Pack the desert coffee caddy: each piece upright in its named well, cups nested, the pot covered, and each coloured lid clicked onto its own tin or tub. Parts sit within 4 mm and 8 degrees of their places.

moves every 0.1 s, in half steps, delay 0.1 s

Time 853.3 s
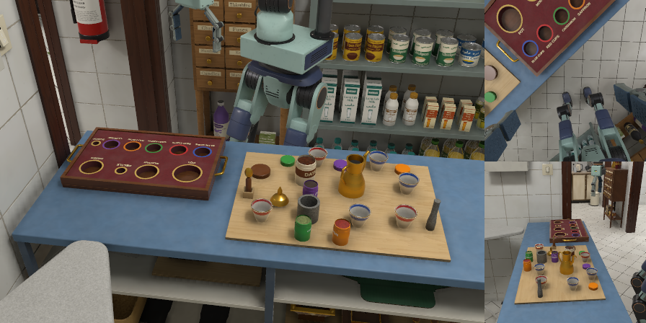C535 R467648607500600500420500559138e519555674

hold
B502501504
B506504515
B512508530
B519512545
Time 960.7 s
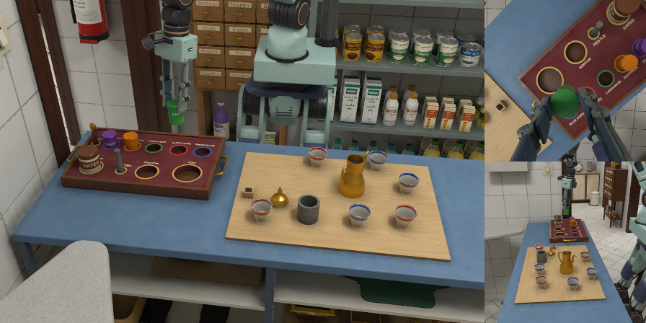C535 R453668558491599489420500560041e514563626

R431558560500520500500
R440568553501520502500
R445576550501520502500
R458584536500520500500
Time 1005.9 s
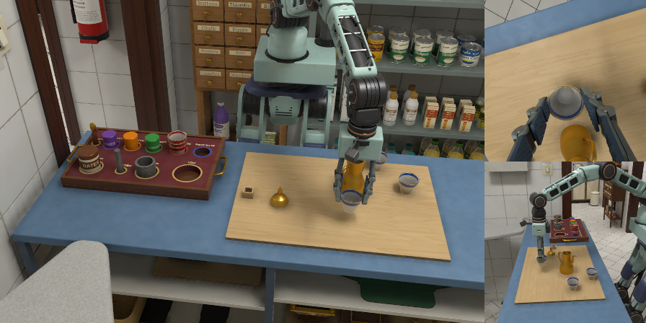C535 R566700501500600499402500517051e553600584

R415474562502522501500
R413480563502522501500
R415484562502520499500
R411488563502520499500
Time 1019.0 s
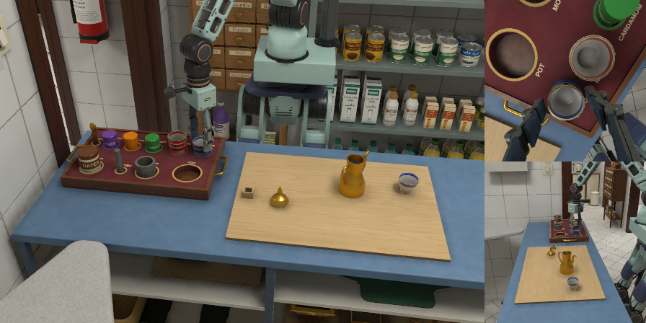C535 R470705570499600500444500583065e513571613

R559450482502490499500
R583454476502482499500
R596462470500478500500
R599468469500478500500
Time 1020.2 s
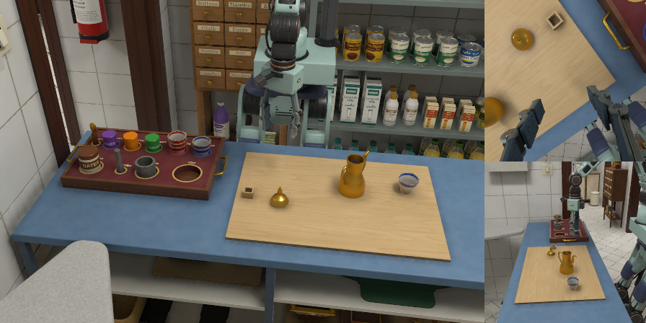C535 R529685553499600500414499550072e537561623

R605492468500478500500
R603492468499478498500
R608494469499476498500
R605498468499476498500
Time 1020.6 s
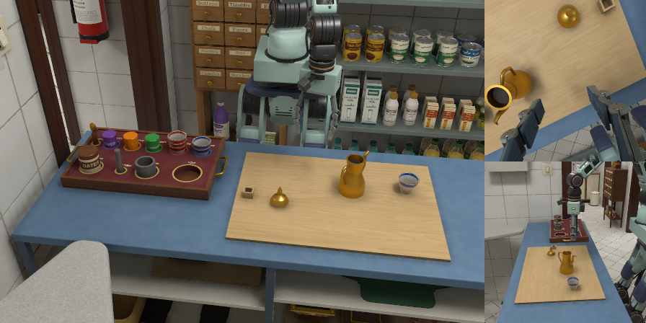C535 R549683547499600500407499537072e544563619

R607500467500476500500
R603504468500476500500
R605508468499476498500
R605512468499476498500
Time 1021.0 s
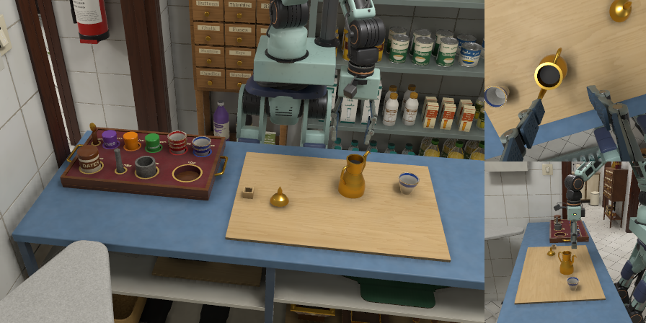C535 R575684540499600500401499517072e552568613

R603516468498478499500
R604524470498476499500
R599532469499476498500
R592546471500478500500
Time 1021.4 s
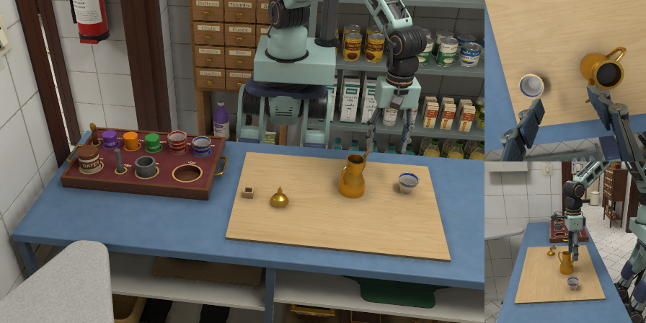C535 R598688533499600500400499499072e562576605

R582562474498478499500
R557564482498482499500
R530556490
R511538495
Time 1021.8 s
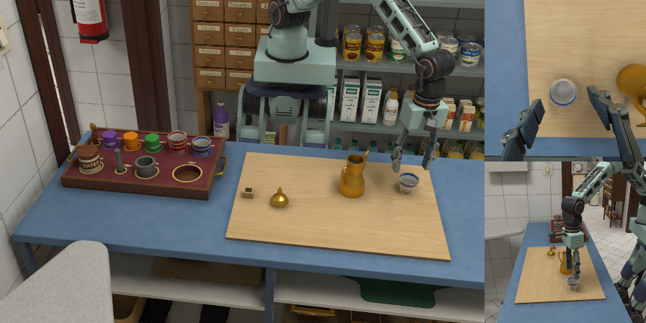C535 R613700529499600500401499485072e571590597

R502516499
hold
hold
hold
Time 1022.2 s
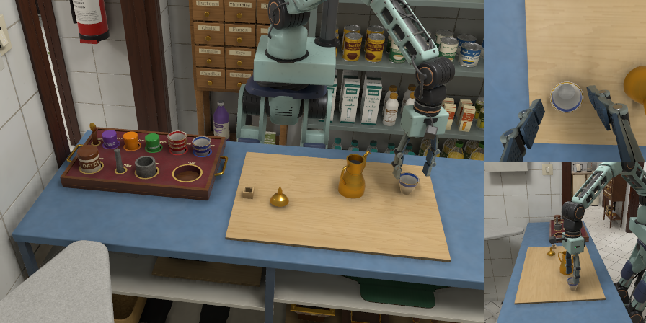C535 R613704529500600500401500485072e573592595

R498516499
R496530499500498500500
R496534501
R500528500500500500500
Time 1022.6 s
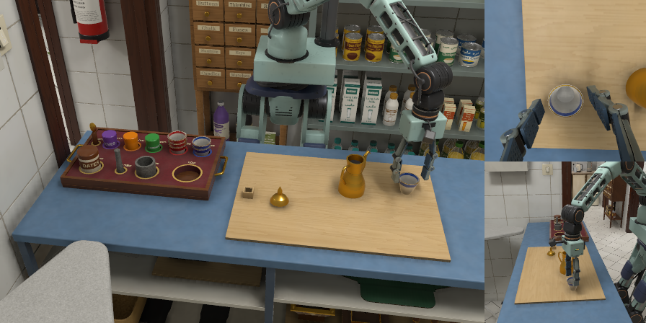C535 R613708529500600500401500485072e573594594

R500516500
hold
hold
R500498500500500500471
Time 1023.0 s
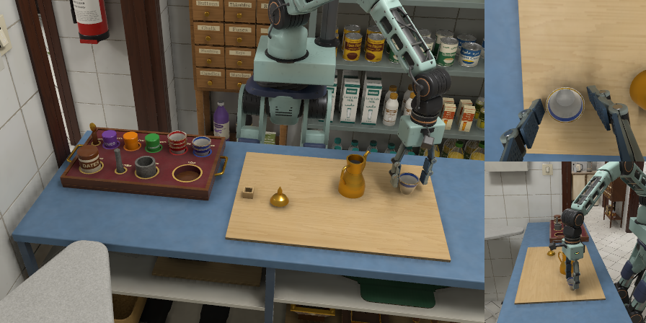C535 R613711529500600500401500485072e573595593

R500500500
hold
hold
hold
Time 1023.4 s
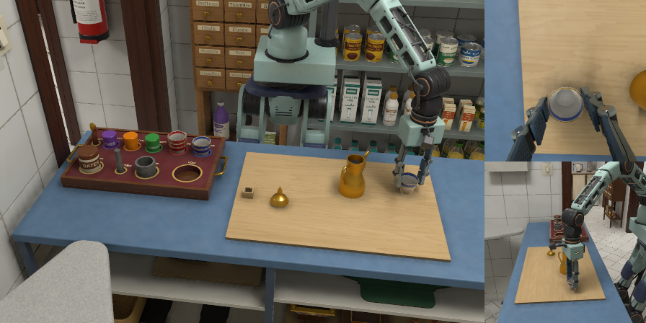C535 R613711529500600500401500485052e573595593

hold
R500496500
R500476500
R498450501
R487424506500506500500
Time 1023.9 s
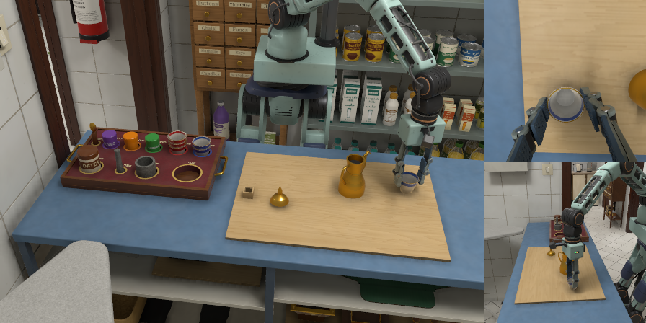C535 R613709529500600500401500485051e573594594

R470408510500514500500
R450408515500520500500
R433420520502522499500
R419432524502522499500
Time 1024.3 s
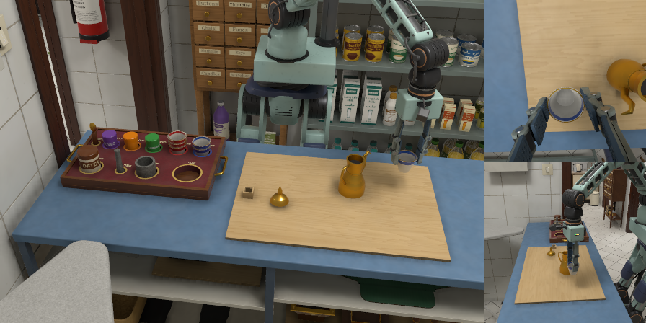C535 R607691531500600499400500493051e568583601

R412444526502522501500
R406456529501522502500
R400464529501522502500
R399470531502520499500
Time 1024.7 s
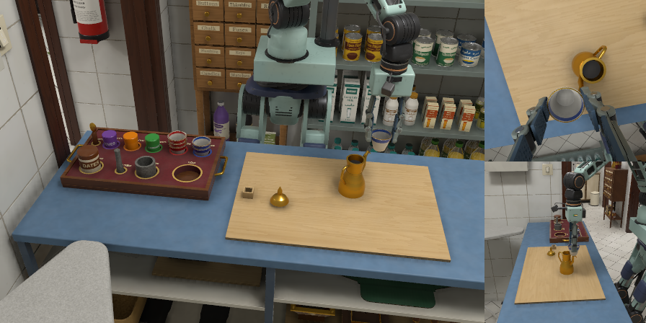C535 R588678536500600499401500510051e557571611

R396476530502522499500
R398482529502522501500
R397486532502522501500
R399490531501522502500
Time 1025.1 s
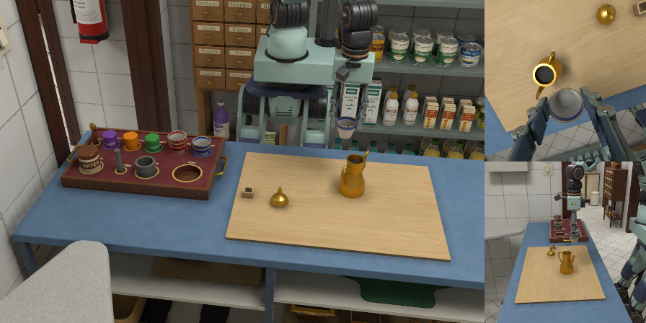C535 R566673542500600499404501526051e548563620

R395494532501522502500
R395496532501522502500
R396500530500522500500
R394502530500522500500
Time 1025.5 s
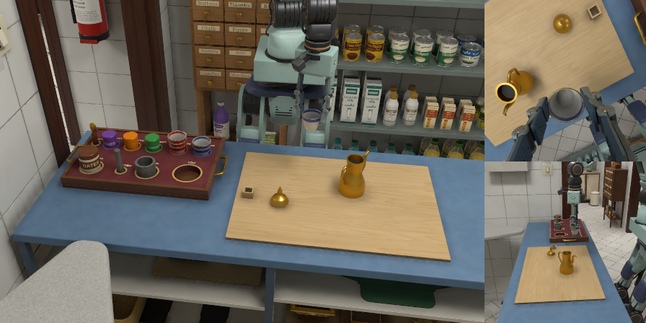C535 R543671549500600499409500542051e542559627

R397506532502522501500
R397508532502522501500
R394512530501522502500
R397514532500522500500
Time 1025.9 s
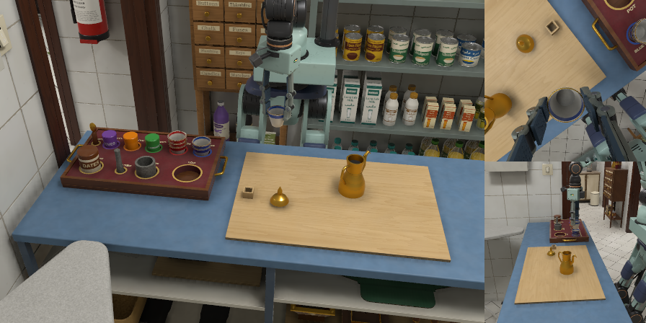C535 R520672555500600500417500556051e536558630

R399518531500522500500
R398522529501522502500
R396526530501522502500
R401530531501522502500
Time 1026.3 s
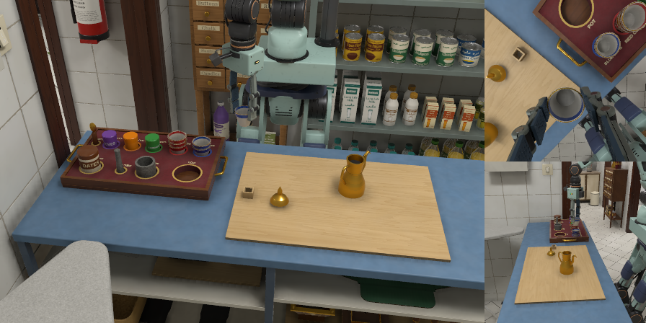C535 R498676562500600500428500569051e530558629

R403538530499522502500
R412548526499520502500
R421554523500518500500
R448552516500512500500
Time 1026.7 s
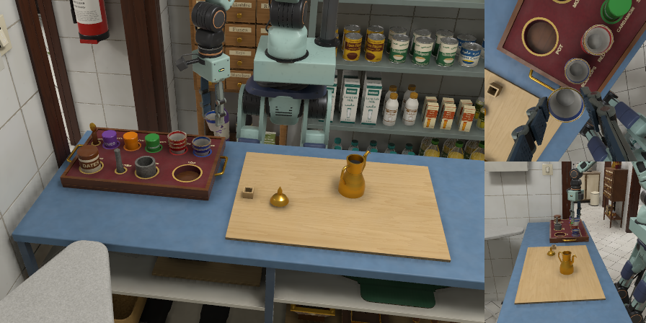C535 R477684568500600500440500580051e523562623

R473542507
R493522504
R500506500
hold
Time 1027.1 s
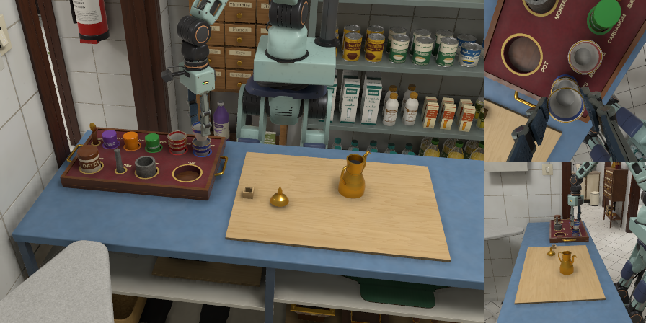C535 R469693570500600500444500583051e517566618

hold
R500520500
R500540500
R500546500
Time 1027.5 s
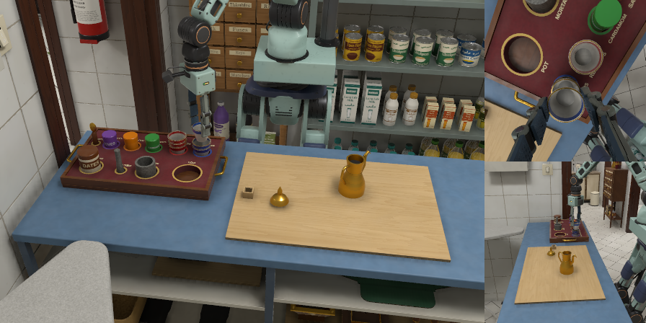C535 R470695570500600500444500583051e517567617

R500540500
R500524500
hold
hold
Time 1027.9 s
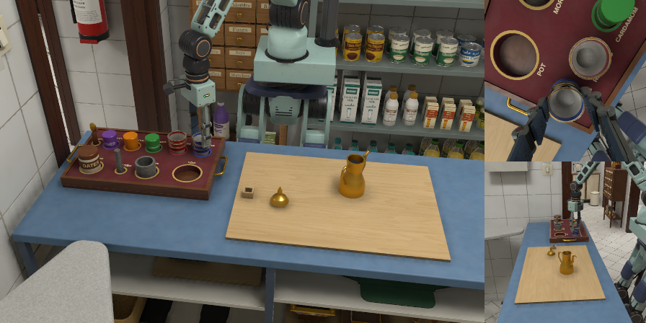C535 R469703570500600500444500583051e514570614

R500500500
hold
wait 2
R499502498500500500514
hold
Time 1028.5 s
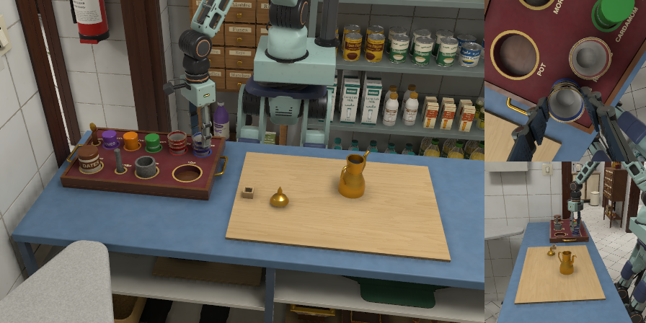C535 R469703570500600500444500583051e514570614

R500502500
hold
R500498500
R502486499
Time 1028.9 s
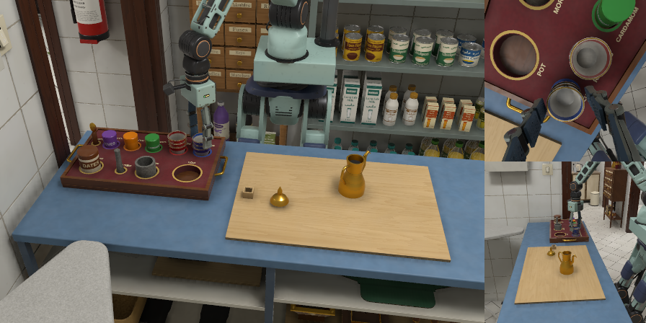C535 R469703570500600500444500583066e514570613

R508468498
R531454492500498500503
R558450478500494500500
R580454468502490499500
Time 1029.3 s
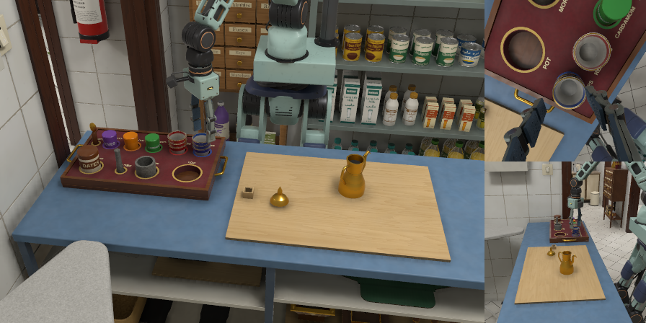C535 R474696569500600500443500582068e517567617

R590462463502488499500
R592472465500488500500
R596476464500488500500
R596480464500488500500
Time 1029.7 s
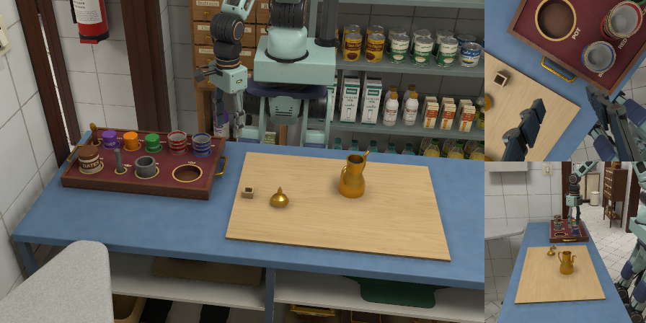C535 R493688561499600500436500577068e527563621

R595480460500488500500
R595484462499488498500
R597486461499488498500
R597486461500488500500
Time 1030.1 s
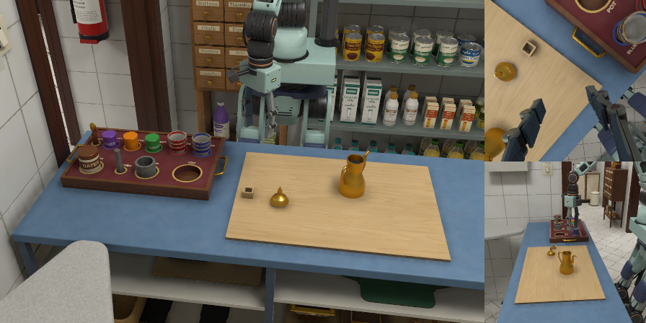C535 R514684554499600500430500571068e535561622

R597488461500488500500
R597492461499488498500
R593494462499490498500
R595496462499490498500
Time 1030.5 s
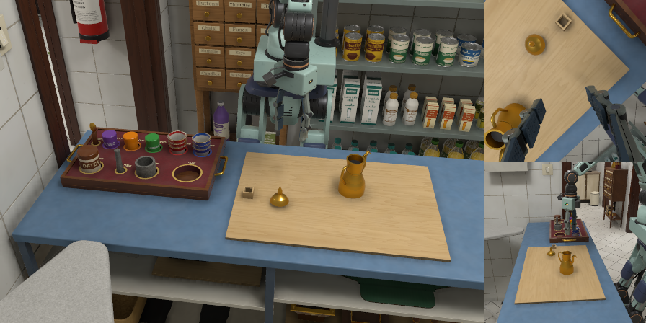C535 R535682545499600500424499565069e541563619

R597496461500488500500
R598500463500488500500
R597504461499488498500
R593512462499488498500
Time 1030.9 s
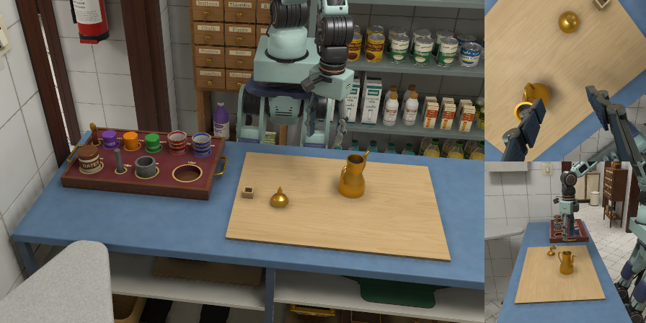C535 R554681538499600500419499559069e549566614

R590520463499488498500
R571526473500492500500
R541528485
R517522493498498499500
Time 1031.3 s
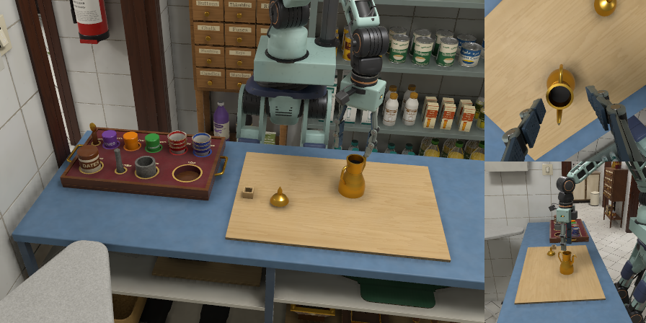C535 R574686531499600501415499552069e556573607

R503510497
hold
hold
R500518500
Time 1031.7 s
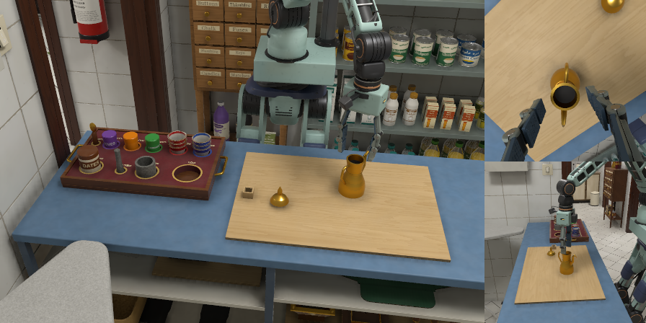C535 R575688530499600500414500552069e557575605

R500534500
R500540500
R500536500
R500520500
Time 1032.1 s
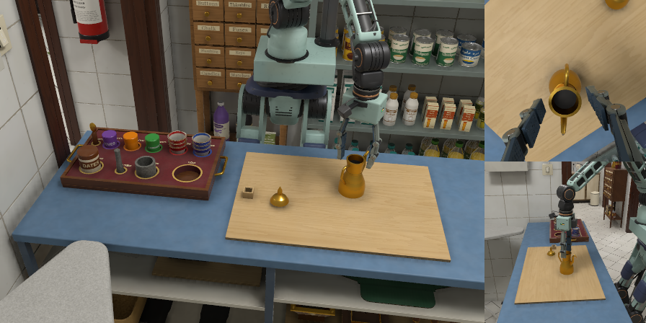C535 R575695530500600500414500552069e558577603

R500508500
hold
R500500500500500500466
hold
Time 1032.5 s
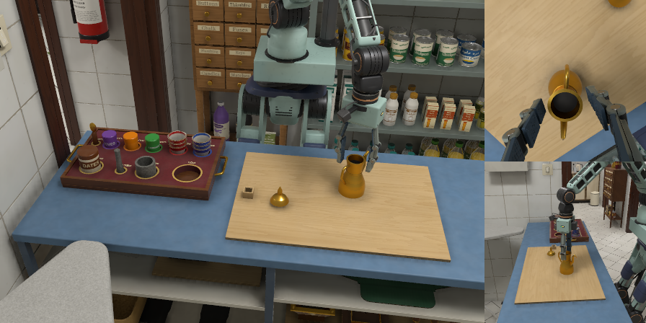C535 R575697530500600500414500552069e558578602

hold
hold
hold
hold
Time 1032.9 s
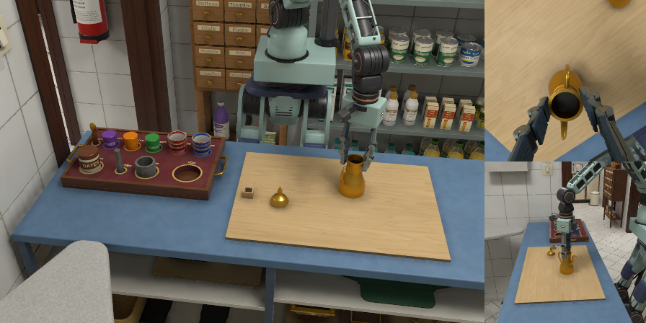C535 R575697530500600500414500552048e558578602

R498496501
R490480501500502500500
R476462502500504500500
R448456508500510500500
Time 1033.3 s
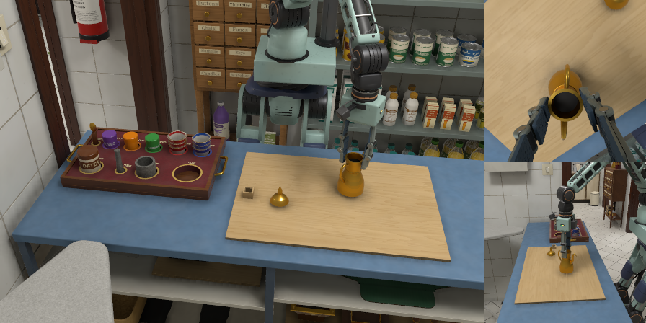C535 R573694530499600500415500552048e558577603

R420458511500518500500
R404464513500522500500
R398472515500524500500
R398478515500524500500
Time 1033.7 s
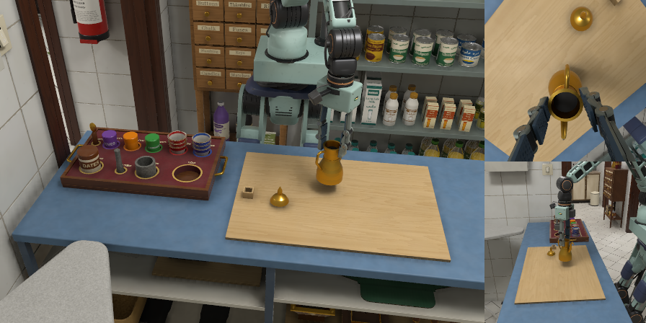C535 R556686533500600499422500563048e551571608

R398480513500522500500
R398484513502522499500
R396486513502522501500
R396490513501522502500
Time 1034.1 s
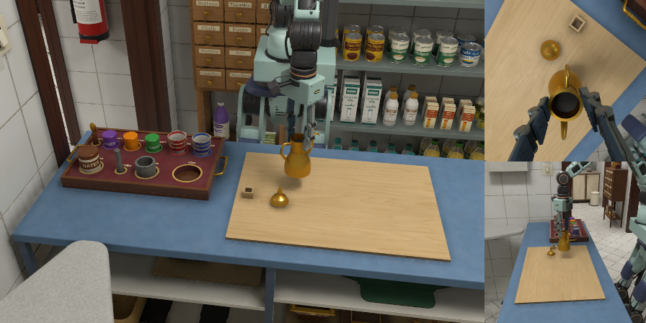C535 R534682535500600500434500576048e543568611

R396490513499524502500
R396492513500524500500
R396494513500522500500
R398496513501522502500
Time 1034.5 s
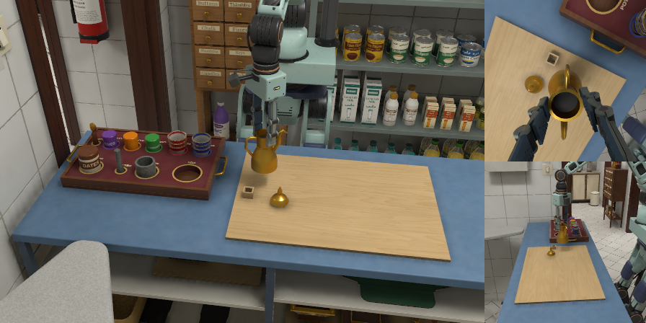C535 R511681538500600500449500586048e536567612

R398498515501522502500
R398500515500522500500
R398502513498522501500
R396506513499524502500
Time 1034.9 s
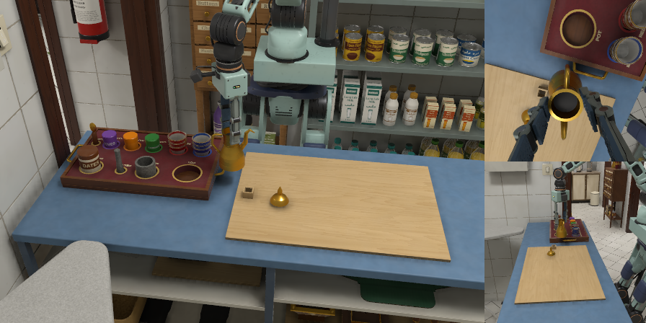C535 R489681541500600500463500593048e528569610

R400510514501522502500
R404518513501520502500
R412524511500520500500
R438528506498514501500
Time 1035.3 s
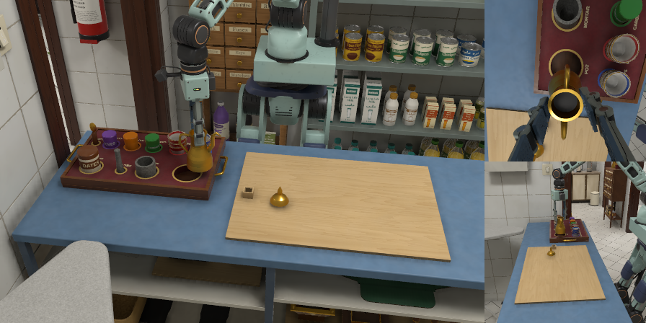C535 R468684543500600500479499598048e519574606

R466528503
R488516501
R498504501501500502500
hold
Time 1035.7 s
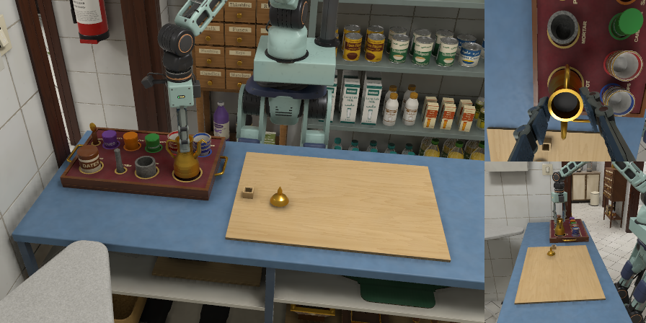C535 R461689544499600500483500599048e513579603

hold
hold
R500502500499500498500
R501506502
R501510502
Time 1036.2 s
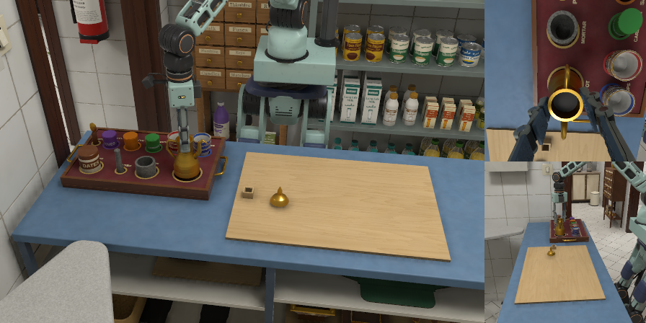C535 R461689544499600500484500599048e514579603

R500510500
R500510500
R500508500
R500508500
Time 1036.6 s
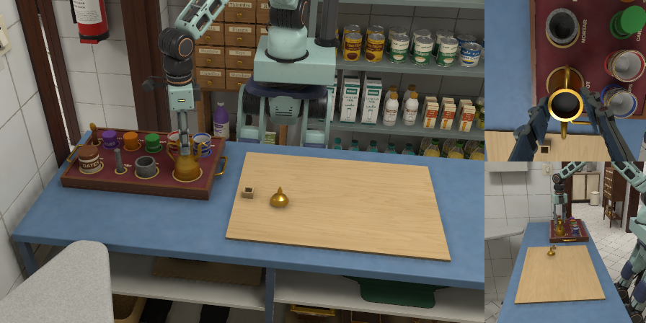C535 R461692544500600500484500599048e513580602

R500510500
R500510500
R500510500
R500510500
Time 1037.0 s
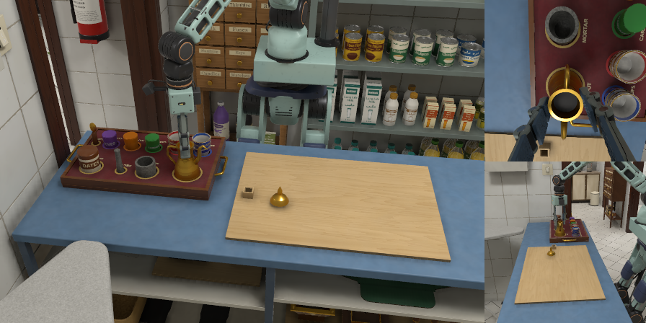C535 R461694544500600500484500599048e513580602

R501510502
R501510502
R500498500
hold
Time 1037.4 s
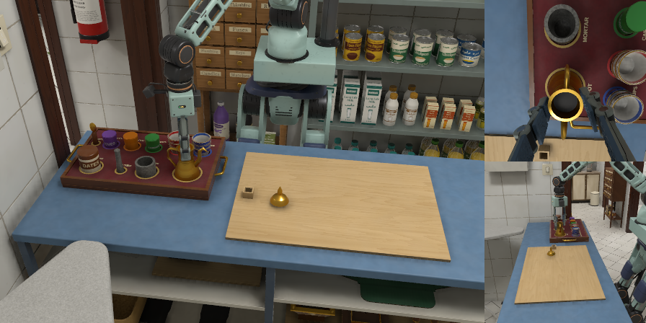C535 R461696544500600500484500599048e512581601

hold
hold
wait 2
R500498500500500500512
R500500500
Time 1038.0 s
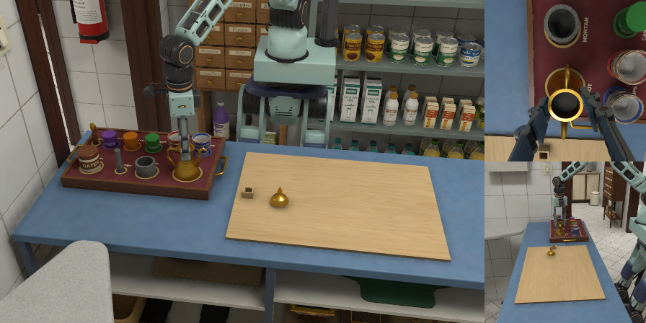C535 R461696544500600500484500599048e512581601

hold
hold
hold
R501488502
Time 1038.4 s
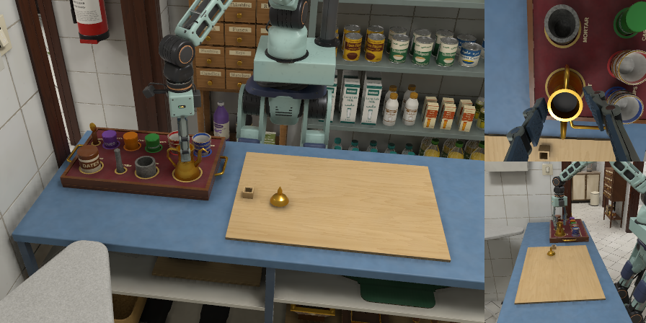C535 R461696544500600500484500599060e512581601

R501468502
R509456495500498500500
R526458489500494500476
R550468478500486500500
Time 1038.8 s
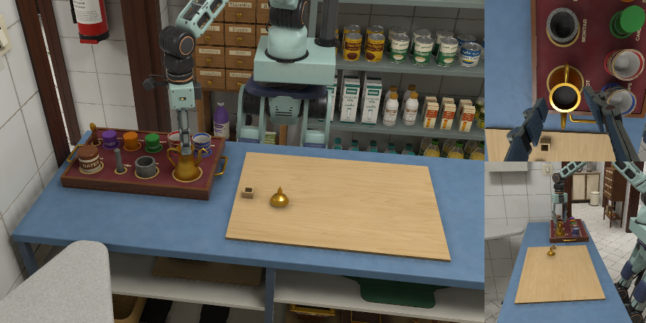C535 R461690544500600500483500599060e513579603

R575480470502478499500
R591492461502474499500
R594500458500472500500
R593504461500472500500
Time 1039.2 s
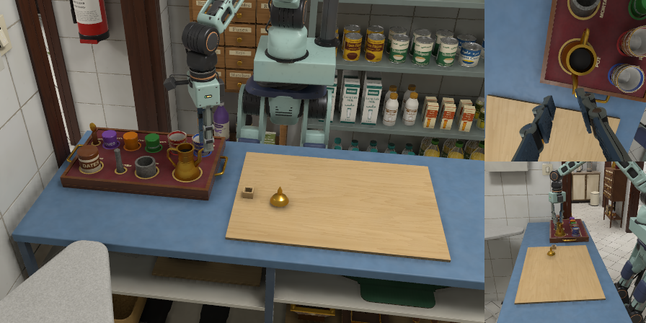C535 R479686537500600500467500594036e520576603

R591506461500472500500
R591512461500472500500
R591516461500472500500
R593522461499472498500
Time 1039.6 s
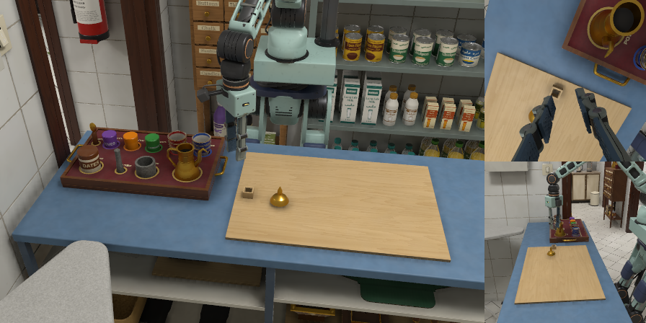C535 R496687530499600500450499587036e528576602

R590526459499472498500
R583534463500472500500
R578542467500472500500
R562546475500478500500
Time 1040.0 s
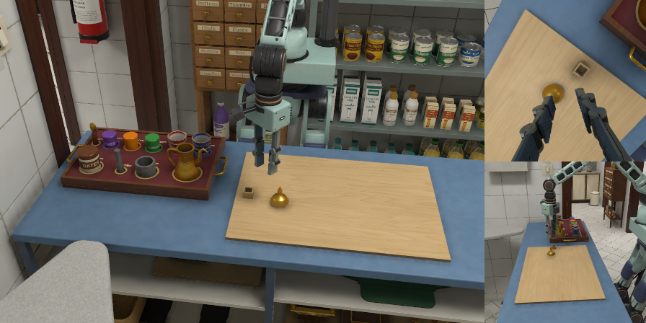C535 R518694521499600501431499572036e534580597

R531540485498488501500
R513526494
R504510499
R500502500499500498500
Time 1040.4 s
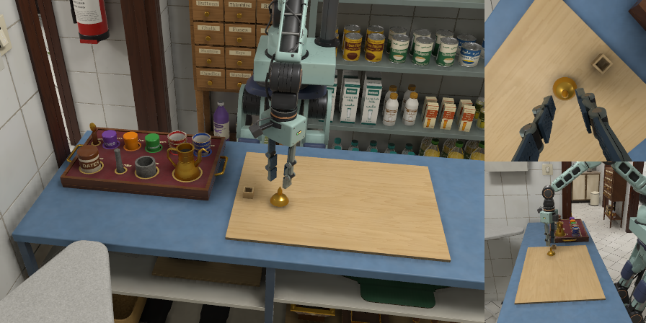C535 R524701518499600500425499566036e537585592

hold
hold
R500512500
R500532500
